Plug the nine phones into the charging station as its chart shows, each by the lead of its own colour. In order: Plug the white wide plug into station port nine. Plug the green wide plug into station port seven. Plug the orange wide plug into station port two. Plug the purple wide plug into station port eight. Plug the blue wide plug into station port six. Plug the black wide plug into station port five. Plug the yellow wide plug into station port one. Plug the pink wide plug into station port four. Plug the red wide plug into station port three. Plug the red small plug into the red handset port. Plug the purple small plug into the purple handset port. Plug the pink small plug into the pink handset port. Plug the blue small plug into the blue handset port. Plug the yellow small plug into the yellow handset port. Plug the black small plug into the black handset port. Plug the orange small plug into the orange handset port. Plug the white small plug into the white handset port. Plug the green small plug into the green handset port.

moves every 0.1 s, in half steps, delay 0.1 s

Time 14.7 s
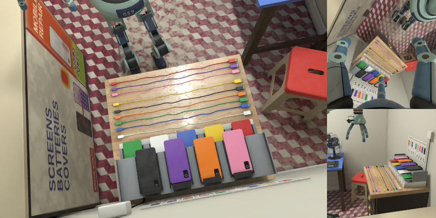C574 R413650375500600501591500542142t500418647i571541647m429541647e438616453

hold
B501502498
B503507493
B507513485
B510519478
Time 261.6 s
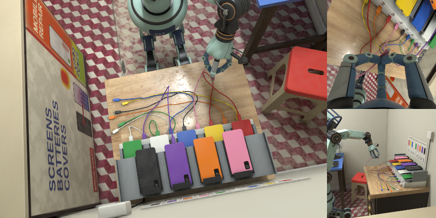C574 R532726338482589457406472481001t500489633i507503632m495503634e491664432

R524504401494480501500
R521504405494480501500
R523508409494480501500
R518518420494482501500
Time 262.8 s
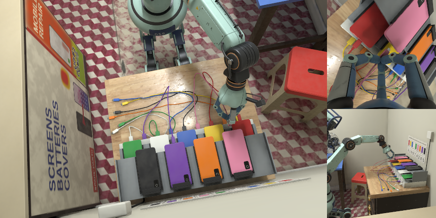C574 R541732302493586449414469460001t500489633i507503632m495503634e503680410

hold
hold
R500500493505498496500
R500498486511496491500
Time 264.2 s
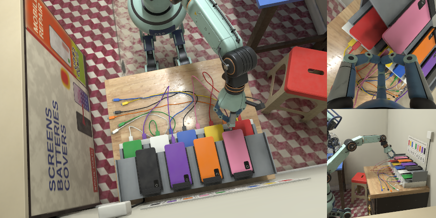C574 R541731300497588453413474457001t500489633i507503632m495503634e504684406

R500500493
R501500491
R501500491
R501500491
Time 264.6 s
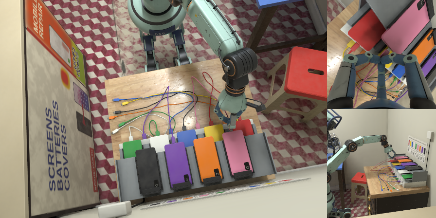C574 R541731298497588453413474457001t500489633i507503632m495503634e505686404

hold
Rt500506496
Ri493497495m511494492
Rt500507496i492497495m512494491
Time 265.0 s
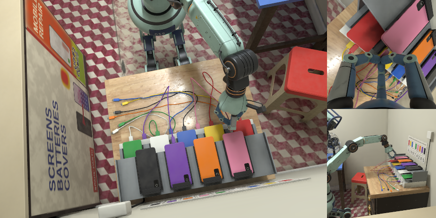C574 R542731297497588453413474457001t500489633i507503632m495503634e505687404

Rt500508495i492496494m512493490
hold
hold
hold
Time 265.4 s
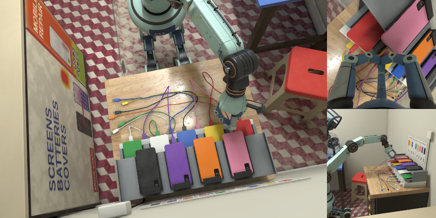C574 R542731297497588453413474457001t500489633i507503632m495503634e505687404

hold
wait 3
R501502496
R501502491
R503502490
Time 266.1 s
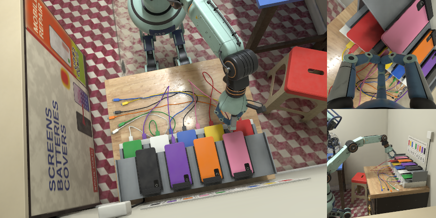C574 R542731297497588453413474457001t500489633i507503632m495503634e505687404

R501502488
R502504487
R502504484
R502502484
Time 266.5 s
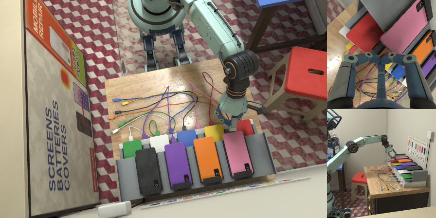C574 R542731296497588453413474457001t500489633i507503631m494503634e506689402

hold
R501502491500500500500
R499502494
R500502497
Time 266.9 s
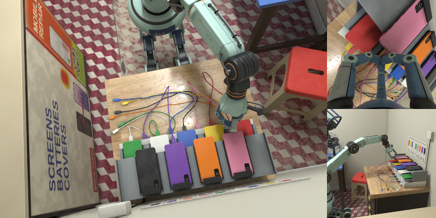C574 R542731296497589454414474457001t500489633i507503631m494503634e506689402

hold
R501502496
hold
hold
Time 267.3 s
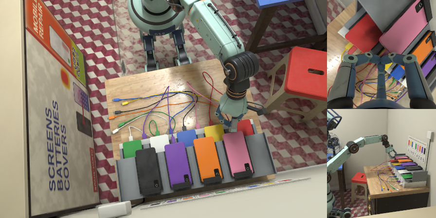C574 R542731296497589454413474457001t500489633i507503631m494503634e506689402

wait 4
Rt500505496i495499496m507496493
Rt500499498i502502499m499501496
Rt500496500i506505501m492505499
Rt500495501i507505502m491505500
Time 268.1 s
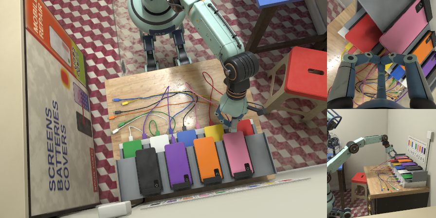C574 R542731295497589454413474457005t500488631i509504631m493504632e506689402

Rm493504501
Rt500497501m497502500
Rt500499500
hold
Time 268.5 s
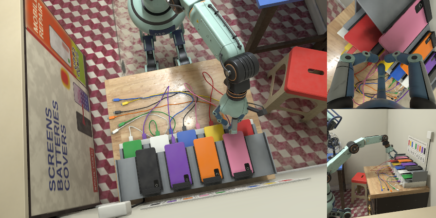C574 R542731295497589454413474457017t500483633i514508633m486508633e506690401

Rt500501500
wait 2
R498478513500504500500t500495500i504503500m496502500
R495458528501510498500
R486450544503520500500
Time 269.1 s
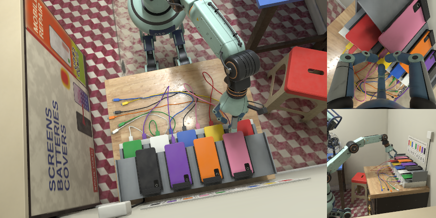C574 R542728297496589454412475459021t500482633i516509633m484509632e506689402

R477456553506530499500m498501500
R455472549504536498500
R434492537504536498500
R420506529504536498500
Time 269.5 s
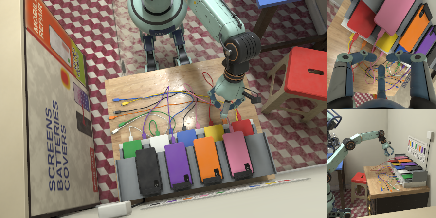C574 R532721308486590458404477483026t500479633i518511633m482510632e501679411

R415514526505536496500
R414514525503536495500
R413514522502536497500
R412516523504536498500
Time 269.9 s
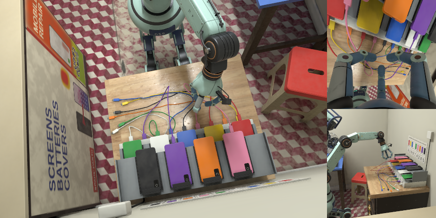C574 R512724314478591465402480509026t500479633i518511633m482510632e493672417

R412516523505536496500
R412514523505536496500
R412514523504536498500
R415514523502536497500
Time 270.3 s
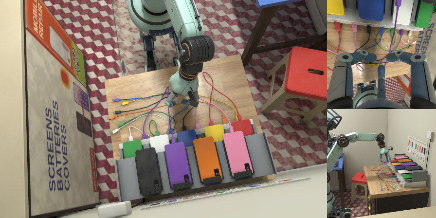C574 R495727319473593473407482532026t500479633i518511633m482510632e489670419

R413514522502536497500
R413514522504536498500
R412516523504536498500
R411516522502536497500
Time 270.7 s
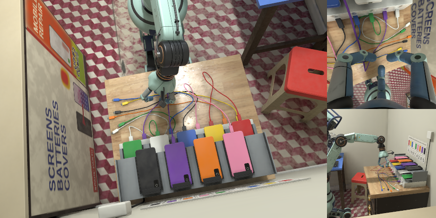C574 R473731325470594484421484559026t500479633i518511633m482510632e483668422

R412514523502536497500
R413516522504536498500
R413520522504536498500
R419528521502536497500
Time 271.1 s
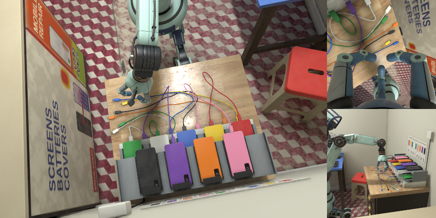C574 R453734331469595495440485578026t500479633i518511633m482510632e478668421

R427536519501536496500
R436548514501536496500
R444560509502536497500
R451572510500536497500
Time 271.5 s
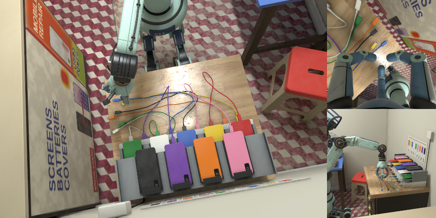C574 R440743334472596503460486591026t500479633i518511633m482510632e475670418

R460578508500534497500
R472572505500524497500
R486562502498512499500
R496544502
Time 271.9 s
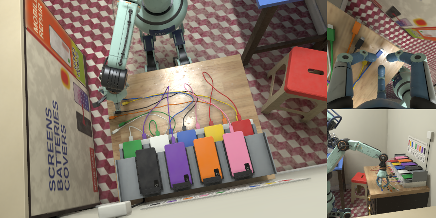C574 R432761336476597508481487597026t500479633i518511633m482510632e470675411

R500528500
hold
R500504500
hold
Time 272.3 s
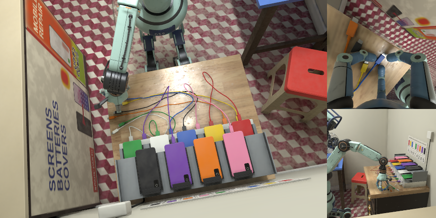C574 R432764336476597508481487597026t500479633i518511633m482510632e470675410

hold
R499498512
R498500523
R499500526
R499498526
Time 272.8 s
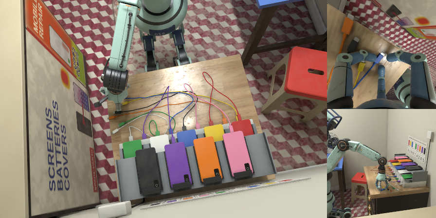C574 R432765339476597508481488597026t500479633i518511633m482510632e471673413

R497500525
R497500525
R498500516
hold
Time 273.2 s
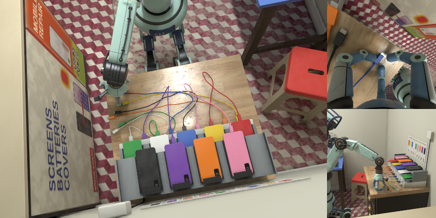C574 R432764345476597508481488597026t500479633i518511633m482510632e471671417

hold
hold
hold
R506480499500498500500t500505500i496497500m504498500
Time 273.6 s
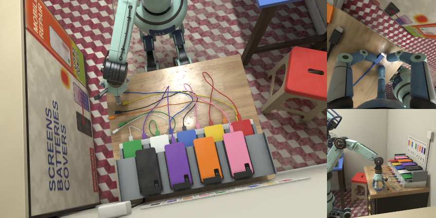C574 R432764345476597508481487597026t500479633i518511633m482510632e471671417

R515460496500494500500
R527456493500488500500t500502499i498499499m502499499
R536464491502484501500t500506496i492495494m508496495
R525478493502488501500t500502499i496498498m503498499
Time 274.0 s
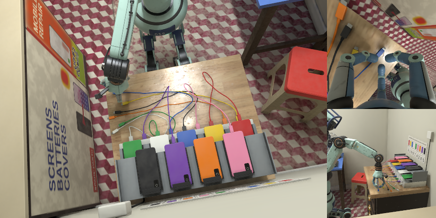C574 R436757344475597506474487596018t500483632i515508632m485509632e474669420

Rt500505497i492496496m507496496
R500500500t500498502i502501503m498501503
Ri504502503m497502503
hold
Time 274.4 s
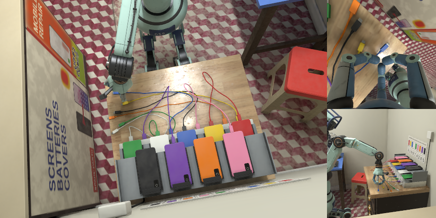C574 R438755343474596506471487595009t500486631i510506630m489506631e474669420

hold
R494516501500488503500
R490532503501476506500
R489538505500472507500
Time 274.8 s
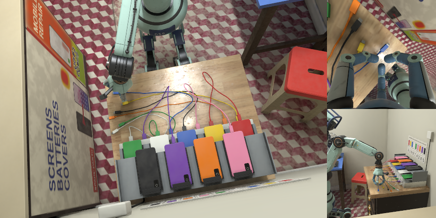C574 R437757343473596504465486593015t500484632i513508632m486508633e474668420

R490536503500474507500
R493530503499484504500
R497522500
hold
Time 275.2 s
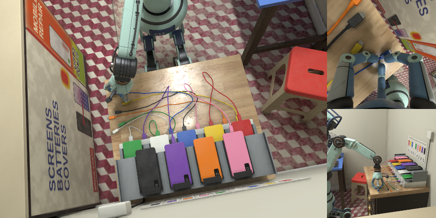C574 R435765344469595500452484587015t500484632i513508632m487508632e474668420

R500506500
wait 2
Rt500505501i496498501m503497501
hold
R500506500502500501500m503497501
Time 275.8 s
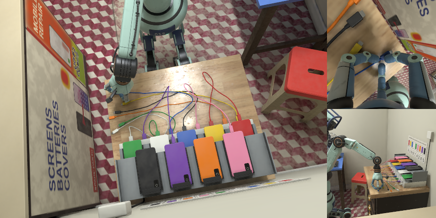C574 R435765344469595500452485587012t500487633i513508632m488507632e474668421

Rt500499500i496497501m504497500
Ri496497500m505497499
Rm505498499
Ri496498501m505498500
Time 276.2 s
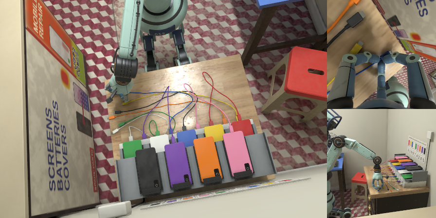C574 R435765344468595500452484586005t500486633i510505632m494503633e474668420

Rm500501500
Ri496498501
Rt500502499i499500500m503498498
Rt500504497i497498498m506496496
hold
Rt500504498
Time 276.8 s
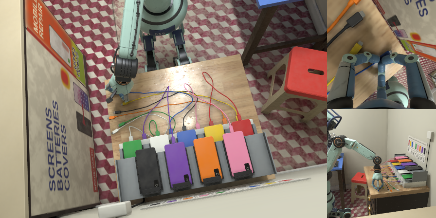C574 R435765344468595500452484586003t500487632i508504630m494503633e474669420

Rt500504498i496498499m507496496
R500500500t500505497i496498498m507496495
R500492500i495497498m508495494
R502474501t500506496i494497497m509495493
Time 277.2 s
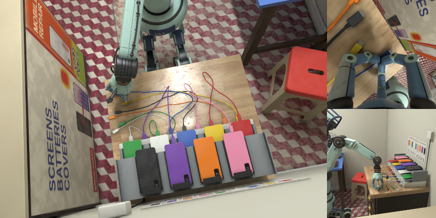C574 R436764344468595500452484586003t500488632i508504630m495503633e474668421

R507456500t500504497i495498498m507496494
R510448500
R512450501m507495494
R509462501
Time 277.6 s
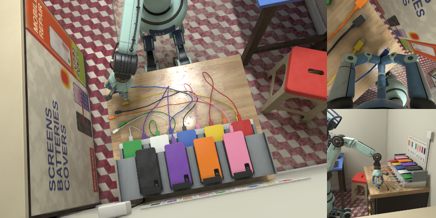C574 R437756344468595500452484586002t500488632i508504631m495503633e475667423

R504482501
hold
hold
hold
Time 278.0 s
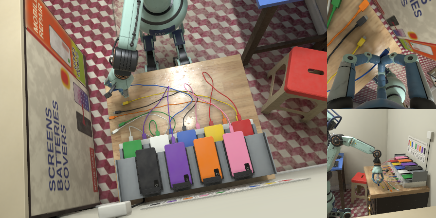C574 R438751344468595500452484586002t500488632i508504631m495503633e476666425

R518500520499492502500
R536500543500482503500
R552498564502474504500
R562500571504468505500t500505497i495498496m508495493
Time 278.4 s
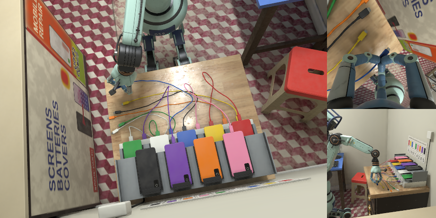C574 R443752350467594497445483582002t500488632i508504631m495503633e479662435

R569496569503466507500i495498497m508495494
R576492559501466506500i494497496m509495493
R585488543502466504500t500506496m510494492
R589482527502466504500i493497495
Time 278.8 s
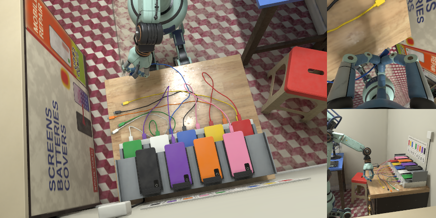C574 R459750364464593489426479564002t500488632i508504631m495503633e480657452

R593476510501466506500
R597472498501468506500
R596472485501466506500
R589472475501466506500
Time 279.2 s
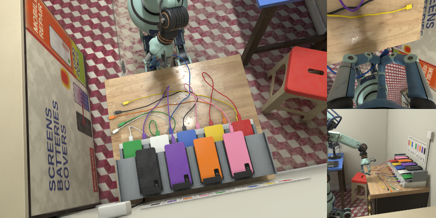C574 R480745365463591480414475543002t500488632i508504631m495503633e477657455

R573474459499466504500
R558476443499466504500
R537480423498466503500
R522482410497466505500
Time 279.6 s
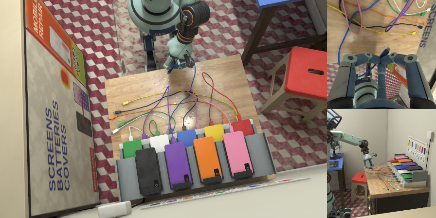C574 R495739355466589470407470520002t500488632i508504631m495503633e480658447

R512482403497466505500
R509484401495466504500
R506486401495466504500
R507492404494466505500
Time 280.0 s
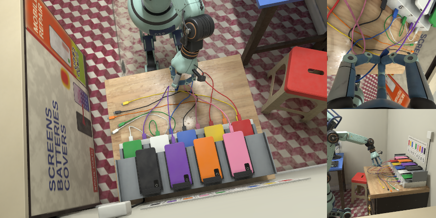C574 R498736333472588461406467496002t500488632i508504631m495503633e485662435

R508506410494468505500
R507522421494468505500
R506538436493470503500
R506546450494474501500
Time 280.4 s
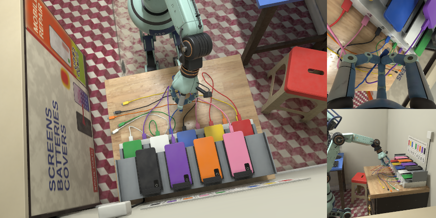C574 R500738314479585452411463474001t500488632i508503631m495503633e487667425

R506538460494482501500
R504522466497490500500
R502508480t500505497i494497496m509495493
Ri495498497m507495494
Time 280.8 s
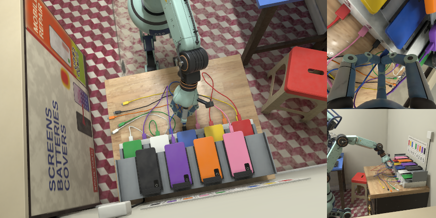C574 R501745306484584448414462464001t500489632i508503631m495503633e488670419

R500500500497500500500
hold
hold
hold
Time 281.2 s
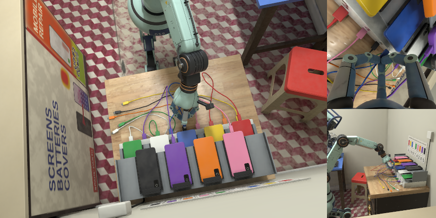C574 R501745306484584447415462465002t500489632i508503631m495503633e488670419

R501498496506500492500
R501496488509500487500
R500496490507500490500
hold
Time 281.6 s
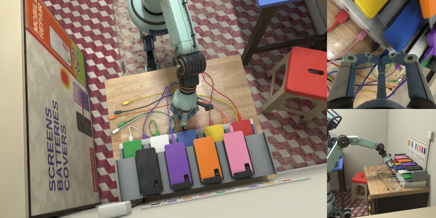C574 R502745304489586451412468463001t500489632i508503631m495503633e488671417

hold
hold
R501500498
hold
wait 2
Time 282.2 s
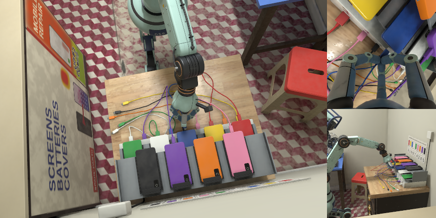C574 R502745304490587452412469463001t500489632i508503631m495503633e488671417

R500502500
R500504497
R501504496
R502502494
R502500494
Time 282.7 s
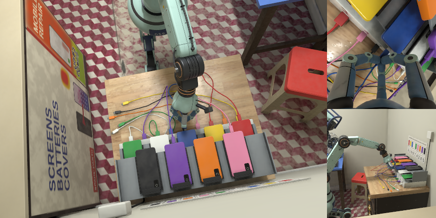C574 R502745303490587452412469463001t500489632i508503631m495503633e488672416

R500500493
hold
Ri494498497m509495494
Rt500506497i494497496m510495493
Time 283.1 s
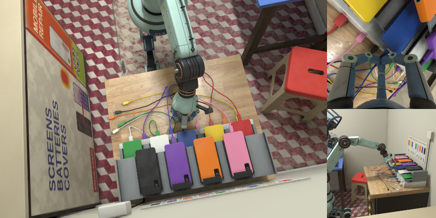C574 R502745303490587452412469463001t500488632i507503631m495503633e488672416

Rt500507496i493497495m511494492
hold
hold
R501500496
R501500491
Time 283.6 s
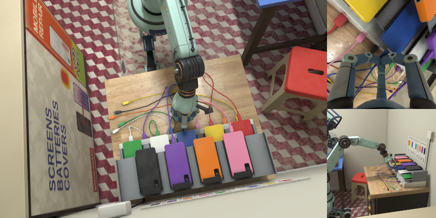C574 R502745303490587452412469463001t500489632i507503631m495503633e488672416

R503502490
R501504488
R503504485
R503502482
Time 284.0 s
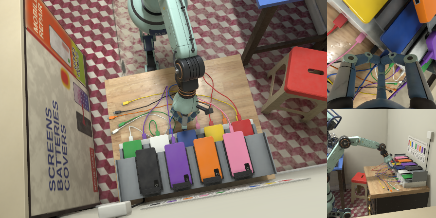C574 R502745302490587452412469463001t500489632i507503631m495503633e488673415

R504502481
R502504480
R500502490
R499502494
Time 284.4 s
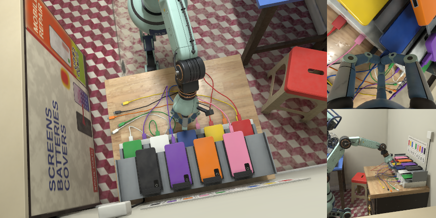C574 R502745301490587452412469463001t500488632i507503631m494503633e489673414

R501502496
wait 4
Rt500506496i494498496m509495492
Rt500502498i499500499m502499496
Rt500497500i504504501m495503498
Rt500496500i507505502m492505499
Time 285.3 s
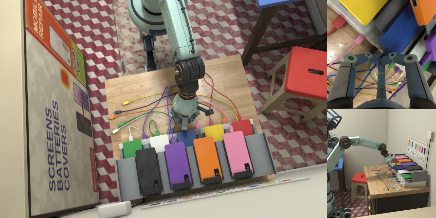C574 R502745301490587452412469463002t500488632i507503630m494503633e488673414

Rt500495501i508505503m492505500
Rt500495502i504503502m495503501
Ri501501501
Rt500499501
